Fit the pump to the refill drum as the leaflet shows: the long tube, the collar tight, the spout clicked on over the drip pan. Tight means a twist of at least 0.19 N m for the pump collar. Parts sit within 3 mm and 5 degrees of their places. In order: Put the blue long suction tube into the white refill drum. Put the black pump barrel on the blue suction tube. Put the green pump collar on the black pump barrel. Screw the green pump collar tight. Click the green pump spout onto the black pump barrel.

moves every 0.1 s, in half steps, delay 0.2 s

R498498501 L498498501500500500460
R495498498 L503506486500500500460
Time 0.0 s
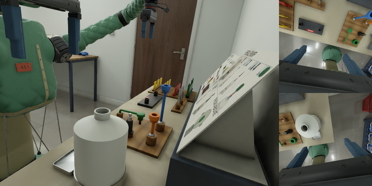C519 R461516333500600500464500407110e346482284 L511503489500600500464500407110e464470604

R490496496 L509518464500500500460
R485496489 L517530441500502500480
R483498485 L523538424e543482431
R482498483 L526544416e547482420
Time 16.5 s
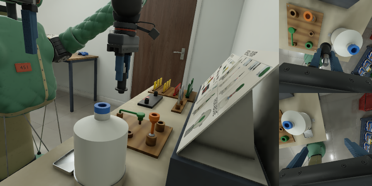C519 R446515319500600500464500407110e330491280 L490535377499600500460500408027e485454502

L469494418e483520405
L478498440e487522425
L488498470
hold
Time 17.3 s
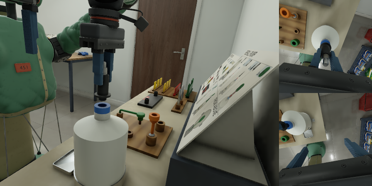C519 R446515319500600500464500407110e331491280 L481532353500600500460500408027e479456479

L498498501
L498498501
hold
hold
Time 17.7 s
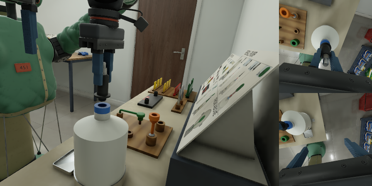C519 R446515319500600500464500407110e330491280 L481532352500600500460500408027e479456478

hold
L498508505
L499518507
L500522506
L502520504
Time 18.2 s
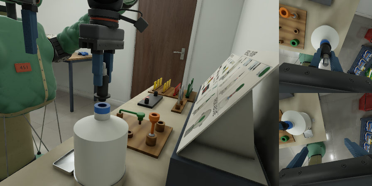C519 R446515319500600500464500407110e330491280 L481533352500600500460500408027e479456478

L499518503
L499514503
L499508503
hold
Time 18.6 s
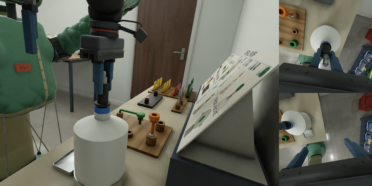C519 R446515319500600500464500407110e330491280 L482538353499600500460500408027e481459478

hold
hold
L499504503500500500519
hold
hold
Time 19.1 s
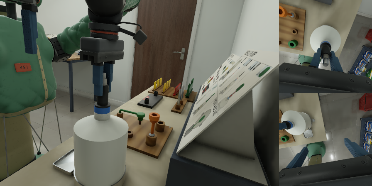C519 R446515319500600500464500407110e330491280 L481539353500600500460500408027e481459478

hold
hold
hold
L497482503500500500535e495500487
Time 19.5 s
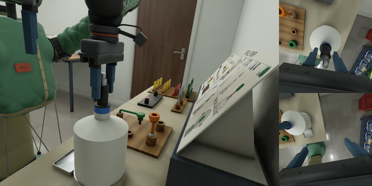C519 R446516319500600500464500407110e330491280 L482540353499600500460500408046e481459478

L497460503e491494489
L499430503499496498500e486486493
L500406504499486498500e478476494
L499400518500480500500e476468505
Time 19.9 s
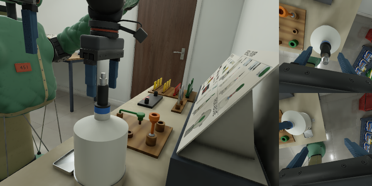C519 R446515319500600500464500407110e330491280 L481536353499600500460500408081e480457478

L498408542500476500500e482464525
L496446569500476500500e494470550
L496494590500478500500e508482566
L497536598500478500500e516496571
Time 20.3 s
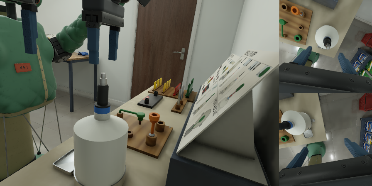C519 R446515319500600500464500407110e330491280 L481517357500600500473500404081e475448484

L495560595501476502500e519504563
L495572582501478502500e518508549
L494580576500478500500e519510540
L495586571500478500500e518514534
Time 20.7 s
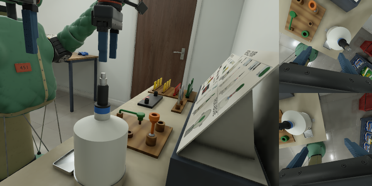C519 R446515319500600500464500407110e330491280 L480523376500600500490500401081e476444501

L496586564500478500500e518518523
L497590562500478500500e518520517
L497594562500476500500e518520512
L497594562500476500500e519522510
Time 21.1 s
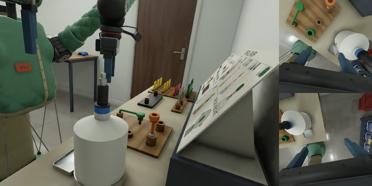C519 R446515319500600500464500407110e330491280 L479541390500600500506500400081e478445511

L495594561500476500500e519522505
L496592558500478500500e517522500
L496592558500478500500e522528500
L497584555500478500500e539550512
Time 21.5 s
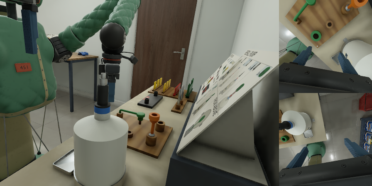C519 R446515319500600500464500407110e330491280 L479562403500600500524500403081e481447516

L498564544500478500500e544558517
L499544530500482500500e534550510
L497518514e520530501
hold
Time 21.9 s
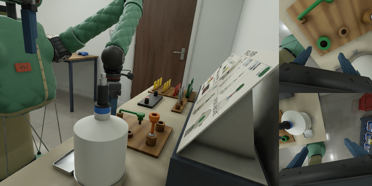C519 R446515319500600500464500407110e330491280 L478580414500600500539500408081e487455519

L498496501500500500500
hold
L499498503
hold
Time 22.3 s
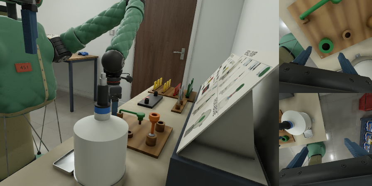C519 R446515319500600500464500407110e330491279 L478582415500600500543500410081e488457521

hold
L500496504
hold
hold
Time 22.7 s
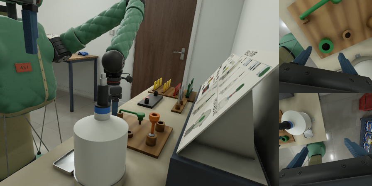C519 R446515319500600500464500407110e330491280 L478583415500600500543500410081e488457521

hold
L500528500500500500495e521532483
L502556499e543568484
L503562501e541570483
L503546501500500500497
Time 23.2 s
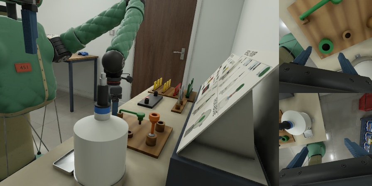C519 R446515319500600500464500407110e330491280 L478584415500600500543500410081e490459520

L499522503
hold
hold
L499498503497500499495
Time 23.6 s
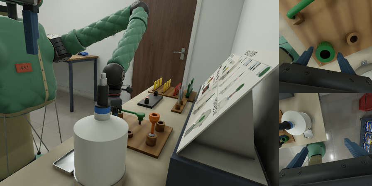C519 R446516319500600500464500407110e330491280 L479595415499600500543501410073e495468518

hold
L501498502500500500495
hold
L498496501500500500495
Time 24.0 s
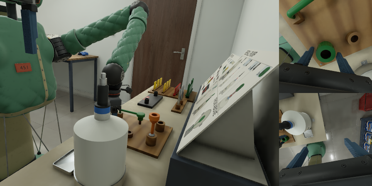C519 R446515319500600500464500407110e330491280 L479595415500600499543499410068e495468519

hold
L499498503500500500495
L499498503
L499498503500500500495
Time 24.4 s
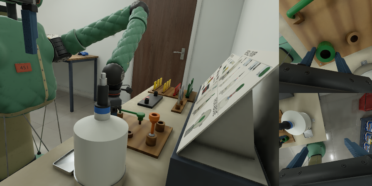C519 R446515319500600500464500407110e330491280 L479595415500600500543500410058e495468518

hold
hold
hold
L499472503500492500500
L499444503500486500500
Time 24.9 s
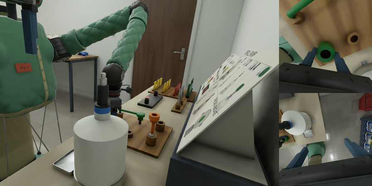C519 R446515319500600500464500407110e330491280 L479595415500600500543500410054e495468518

L498414501500484500500e480464521
L498394501500482500500e473454524
L499382498500482500500e471454525
L500384496500484500500e472460522
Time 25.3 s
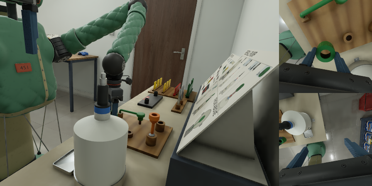C519 R446515319500600500464500407110e330491280 L479582415500600500552500414054e492463522

L501386491500484500500e473462513
L499386487500482500500e473464507
L499388481500482500500e473466498
L500388474500482500500e471466488
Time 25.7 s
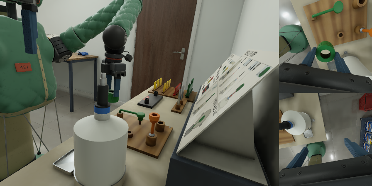C519 R446515319500600500464500407110e330491279 L479557413500600500562500422054e484451529

L501390465500484500500e472468475
L501396454500484500500e476470462
L501406439500482500500e478476442
L501418424500482500500e482480423
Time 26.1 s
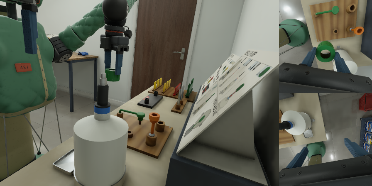C519 R446515319500600500464500407110e330491280 L479534406500600500572500430054e477443529

L502436409499484498500e485488405
L503454402499484498500e487496395
L503470395500484500500e488506386
L503478391498482501500e488514380
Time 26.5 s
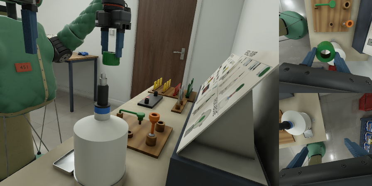C519 R446515319500600500464500407110e330491279 L480519389500600500580500440054e471437515

L502488389497482499500e487520378
L503494395499482498500e488526382
L501498413499484498500e488528397
L501500435497486499500e490526418
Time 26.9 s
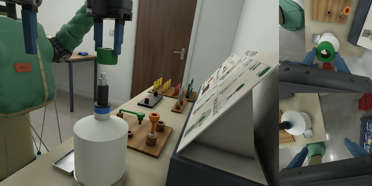C519 R446515319500600500464500407110e330491280 L481515365500600500587501451054e467437492

L501500465497490499500
hold
hold
hold
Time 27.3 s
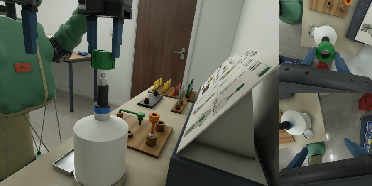C519 R446515319500600500464500407110e331491280 L482516352500600500591500459054e464440478

L500524504
L500556504
L500584504e524538473
L502594504e522538469
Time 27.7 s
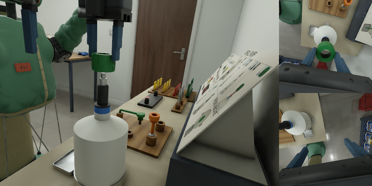C519 R446515319500600500464500407110e330491280 L482519353500600500591500459054e465441478

L499594503e524542469
L497578503e521540472
L498554505e516532476
L500532504
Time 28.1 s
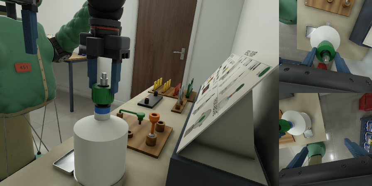C519 R446515319500600500464500407110e330491280 L482539353500600500591500459054e469446475

L499510503
L499504503
hold
hold
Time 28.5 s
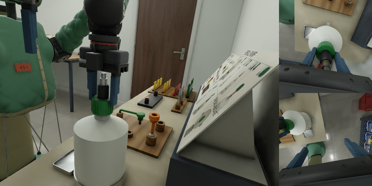C519 R446515319500600500464500407110e330491280 L482545353500600500591500459054e471449474

L499504503500546500500e525536492
L499504503500592500500
L499504503500610500500e553564502
L499504503499612503500e548562500
L499504503501616502500
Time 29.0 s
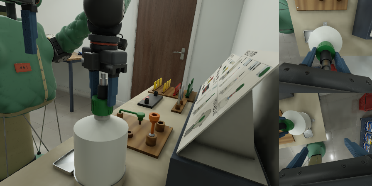C519 R446516319500600500464500407110e331491280 L482545353501600500573500432054e475453475

L499504503500612500500e542566496
L499504503500612500500
L499504503501616502500e536564492
L499504503501616502500
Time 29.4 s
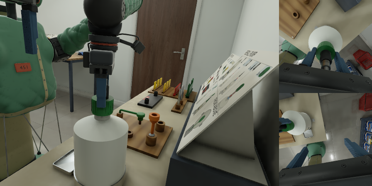C519 R446515319500600500464500407110e330491280 L482545353500600500500500400054e484463478

L499504503500616500500e528560489
L499504503500614500500
L499502503500614500500e523556486
L499502503500614500500
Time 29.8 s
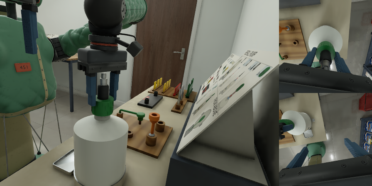C519 R446515319500600500464500407110e330491280 L482545353500600500425500433054e490474479

L499502503500616500500e518552486
L499502503500616500500
L499502503500614500500e514548486
L499502503500614500500
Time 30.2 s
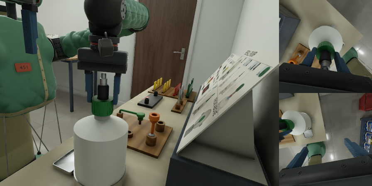C519 R446515319500600500464500407110e330491280 L482545353500600500401500510054e495483479

L499502503500614500500e511544485
L499502503500616500500
L499502503500614500500e508538488
L499502503500614500500
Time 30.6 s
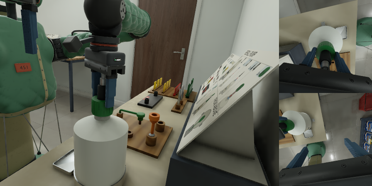C519 R446515319500600500464500407110e330491280 L482545353500600500441500581054e497490479

L499502503500614500500e507540484
L499502503502614499500
L499502503502614499500e504536483
L499502503502614499500
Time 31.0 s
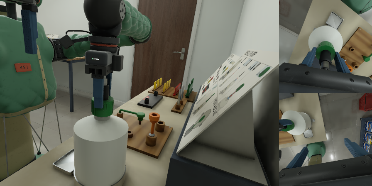C519 R446515319500600500464500407110e330491280 L482545353500600500521500598054e499496478

L499502503502604499500e503532486
L499500503500568500500
L499500503500526500500
hold
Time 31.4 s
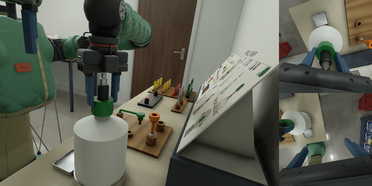C519 R446515319500600500464500407110e330491280 L482546353500600500585500553054e501502478

hold
L499500503502500499511
hold
hold
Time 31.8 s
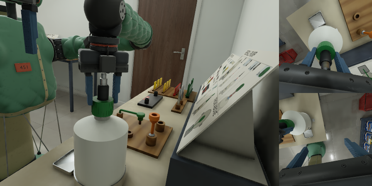C519 R446515319500600500464500407110e330491280 L482546353500600499590500543054e501503478

hold
L500496504500494500500
L500496504498454501500e496496491
L499496503498412501500
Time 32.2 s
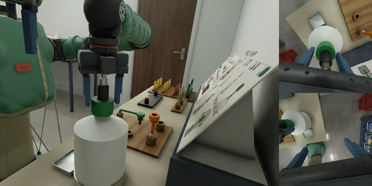C519 R446515319500600500464500407110e330491280 L482546353500600500590499543065e501503477

L499496503500392500500e492484490
L497496503500388500500
L499496503500388500500e492482490
L499498503500386500500
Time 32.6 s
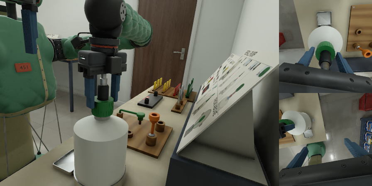C519 R446515319500600500464500407110e330491280 L482546353500600500556500583065e500499478

L499496503500386500500e489478489
L497496503499388498500
L499494503499388498500e487474490
L499496503500390500500
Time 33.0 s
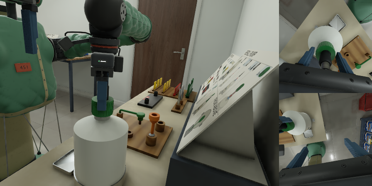C519 R446515319500600500464500407110e330491280 L482546353500600500476500597065e498494478

L499496503500386500500e487476488
L499498503498386501500
L499496503498388501500e485472491
L499496503500388500500
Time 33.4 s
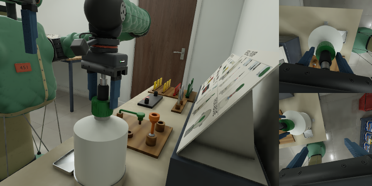C519 R446515319500600500464500407110e330491280 L482546353500600501412500548065e496487479

L497494503500388500500e481470486
L499496503500390500500
L499496503500386500500e479468487
L499498503500386500500
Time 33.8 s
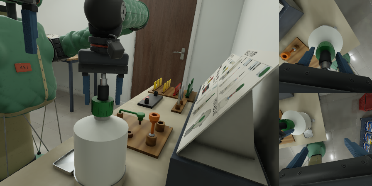C519 R446515319500600500464500407110e330491280 L482546353500600500405500467065e493479479

L500496504499390498500e476468484
L500496504499388498500e472464483
L496494502497390499500
L498496501498386501500e469466478
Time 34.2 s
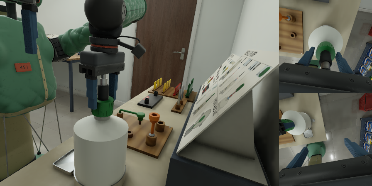C519 R446515319500600500464500407110e330491280 L482546353500600500462500408065e488470478

L499496503498386501500
L500494504500396500500e464466476
L497496503500434500500
L499496503
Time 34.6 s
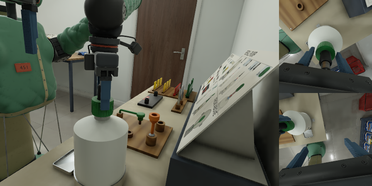C519 R446515319500600500464500407110e330491280 L482546353500600500542500409065e481459477

hold
hold
L499498503500500500495
hold
